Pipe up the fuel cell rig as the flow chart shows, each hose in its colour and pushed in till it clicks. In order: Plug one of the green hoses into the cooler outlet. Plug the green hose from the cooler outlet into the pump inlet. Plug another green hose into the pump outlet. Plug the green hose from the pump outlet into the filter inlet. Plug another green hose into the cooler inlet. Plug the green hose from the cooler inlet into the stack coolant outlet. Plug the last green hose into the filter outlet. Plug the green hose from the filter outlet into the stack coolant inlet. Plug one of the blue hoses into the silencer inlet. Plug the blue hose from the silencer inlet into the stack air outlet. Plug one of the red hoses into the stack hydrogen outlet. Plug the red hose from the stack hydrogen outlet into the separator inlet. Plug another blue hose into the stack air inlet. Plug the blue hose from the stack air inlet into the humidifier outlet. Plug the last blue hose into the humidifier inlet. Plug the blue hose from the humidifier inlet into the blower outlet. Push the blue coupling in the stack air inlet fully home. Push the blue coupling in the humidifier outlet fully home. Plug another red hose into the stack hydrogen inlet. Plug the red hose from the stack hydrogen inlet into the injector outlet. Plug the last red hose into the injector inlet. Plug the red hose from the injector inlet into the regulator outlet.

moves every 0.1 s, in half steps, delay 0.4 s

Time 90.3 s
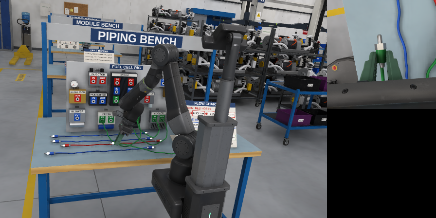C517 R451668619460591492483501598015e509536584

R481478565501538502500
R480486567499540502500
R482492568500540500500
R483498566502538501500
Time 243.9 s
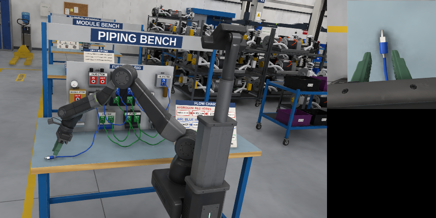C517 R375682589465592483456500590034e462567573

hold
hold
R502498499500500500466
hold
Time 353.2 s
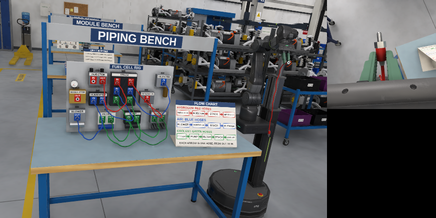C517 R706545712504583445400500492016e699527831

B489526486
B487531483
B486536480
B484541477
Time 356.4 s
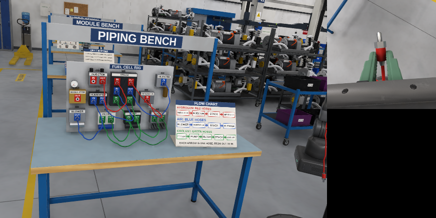C517 R701545572468583455418500557016e772527667

B492521488
B494516491
B495510494
B498505498
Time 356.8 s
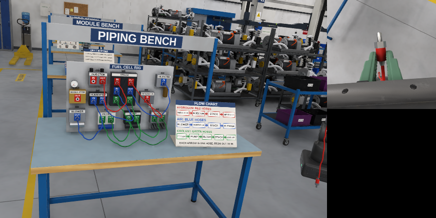C517 R697545561465583457422500562016e773527653

B501506497
B507516493
B513530486
B518543480
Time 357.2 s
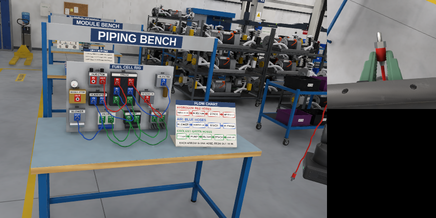C517 R694545557464583458423500564016e773527647

B521551476
B522554475
B522551476
B519544479
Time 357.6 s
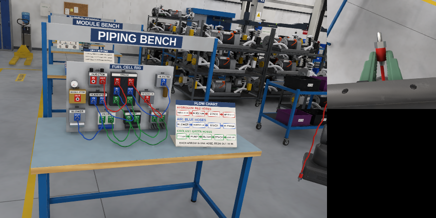C517 R686545554463583458425500566016e764527640

B514534484
B508521490
hold
B501501499
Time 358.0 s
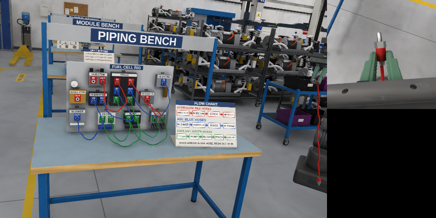C517 R661546545461583462430500571016e746527626

B501500500
B501502499
B501504499
B502505498
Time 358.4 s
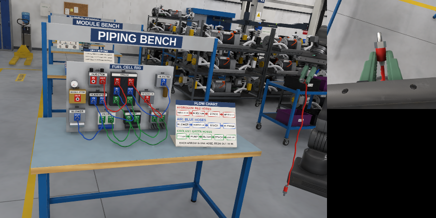C517 R653545543460583462432500573016e742527623

B502506497
B503506497
B503507497
B503508497
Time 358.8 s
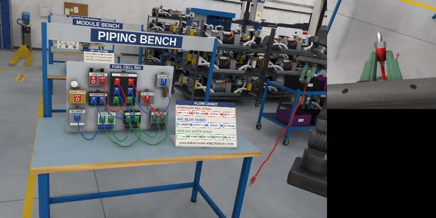C517 R652545542459583463432500573016e741527622

B503509496
B504509496
B504509495
B504509495
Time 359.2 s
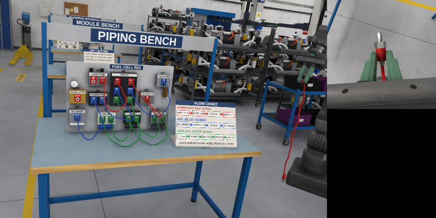C517 R649545542459583463432500574016e738527620

B504510495
B504510496
B504510496
B504510495
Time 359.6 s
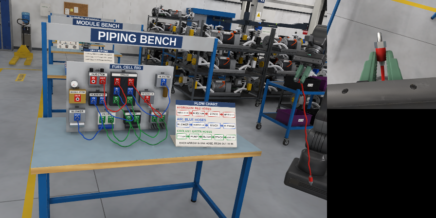C517 R644545541459583463433500575016e735527618

B504510495
B504510495
B504510496
B504509496
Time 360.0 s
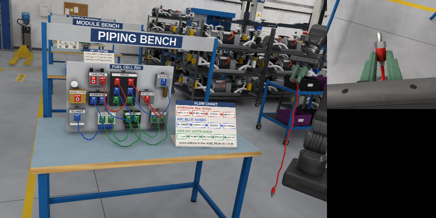C517 R640545539458583464434500575016e731527615

B503508496
B503508496
B503508497
B503507497
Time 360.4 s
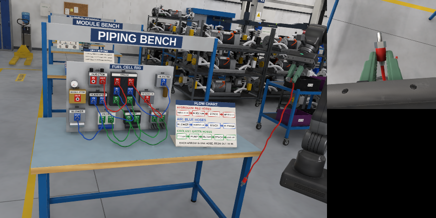C517 R635545538458583465435500576016e728527613

B502506497
B502505498
B502504498
hold
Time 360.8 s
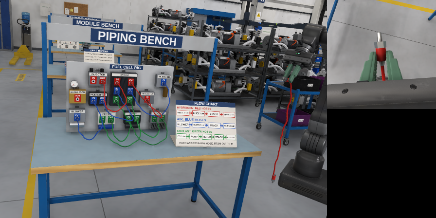C517 R631545537457583465436500577016e725527611

B500502499
hold
hold
hold
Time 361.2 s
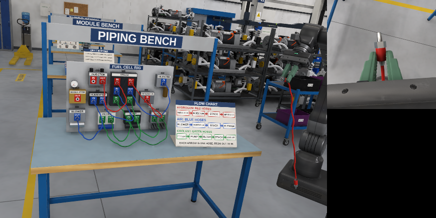C517 R629545537457583465437500578016e723527610

B501501500
hold
B501501499
B501502499
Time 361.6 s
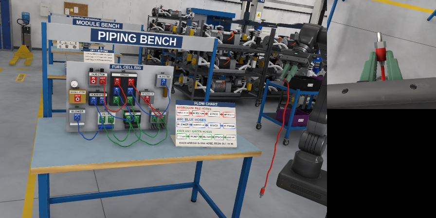C517 R629545537457583465437500578016e723527610

B501502499
B501502499
B501503498
B501503498
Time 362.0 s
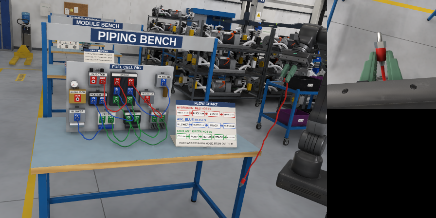C517 R628545537457583465437500578016e723527610

B501503499
B501504499
B502504498
B502504498
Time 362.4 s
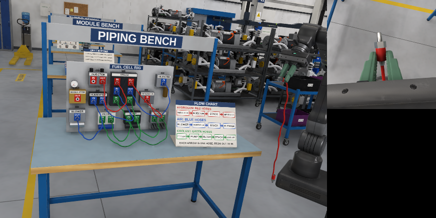C517 R627545537457583466437500578016e722527609

B502504498
B501504498
B502505498
B502505498
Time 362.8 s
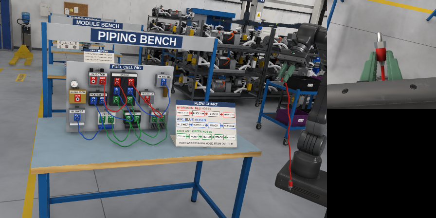C517 R625545536457583466438500578016e720527609

B502505498
B502505497
B502505497
B502505498
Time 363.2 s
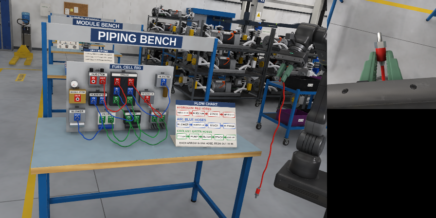C517 R623545536456583466438500579016e719527607

B502505498
B502505498
B502505497
B502505497
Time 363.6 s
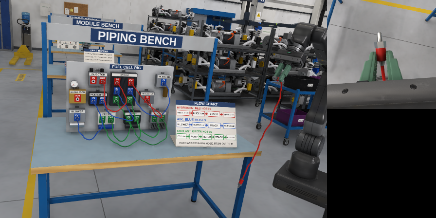C517 R621545535456583466439500579016e717527606

B502505498
B502505498
B502505498
B502505498
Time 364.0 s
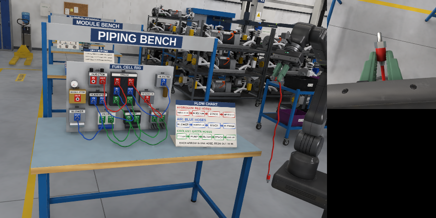C517 R618545535456583467439500579016e715527605

B502505498
B502505498
B502504498
B501504498
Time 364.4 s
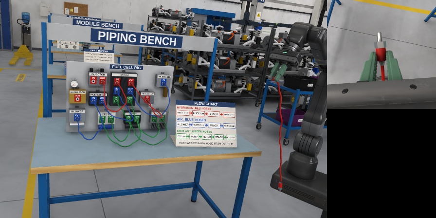C517 R616545535456583467440500580016e713527604

B501504498
B501504498
B502503498
B502503499
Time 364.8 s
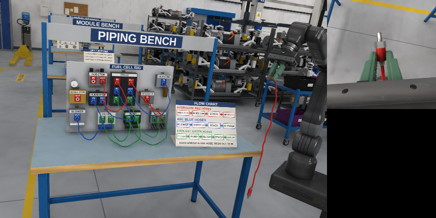C517 R614545534455583467440500580016e711527603

B501503499
hold
B501502499
hold
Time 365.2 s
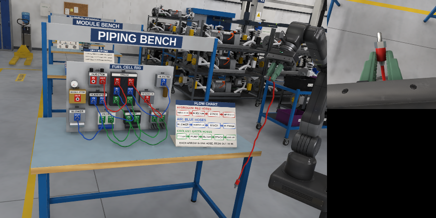C517 R612545534455583467441500581016e710527603

B501502499
hold
hold
hold
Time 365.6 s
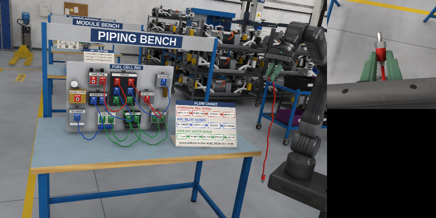C517 R611545534455583468441500581016e709527602

B502504498
B506515493
B511528487
B514534484
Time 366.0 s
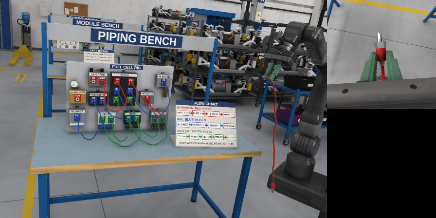C517 R611545534455583468441500581016e709527602

B512528487
hold
B501502499
R514492508499500501500 B500500500
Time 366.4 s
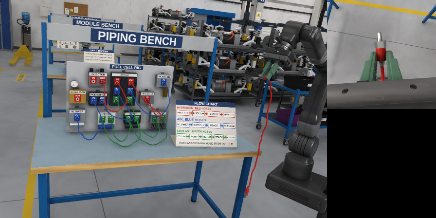C517 R603545533454583469443500582016e700527597

B500502499
B501503498
B502505498
B502506498
